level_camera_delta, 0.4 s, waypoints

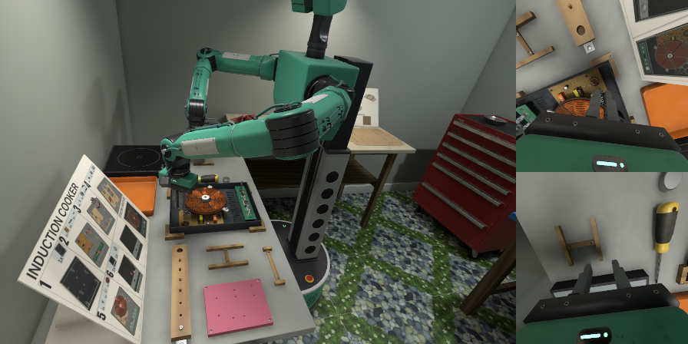R -217 585 1131, 0 100 0, 25 0 -97, 38. L -189 563 703, 0 100 0, -95 0 31, 7. Base. Camera 661, 6 50 86, 99 -12 0

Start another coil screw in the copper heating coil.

R500500500 L480509584501438500493 B500500500
